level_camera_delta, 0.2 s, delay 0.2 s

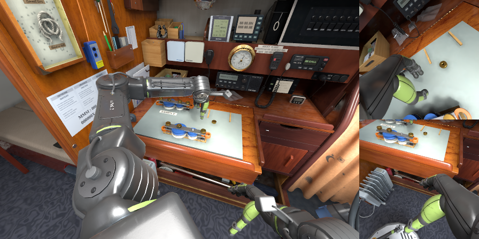R 155 464 165, -51 86 5, 29 12 95, 96, tips 15 -12 123, 21 106 124, 4 106 125, -13 107 122, -28 104 102. L 117 430 585, 0 100 1, -25 0 -97, 36, tips 15 -22 124, 24 -72 125, 6 -72 125, -10 -40 66, -21 -40 59. Base. Head 59 38. Camera 527, 0 62 78, 100 0 0

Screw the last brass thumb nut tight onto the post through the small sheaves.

R501500500500500500500 L569537530500491500499t500500500i500500500m500500500r500500500l500500500 B500500500
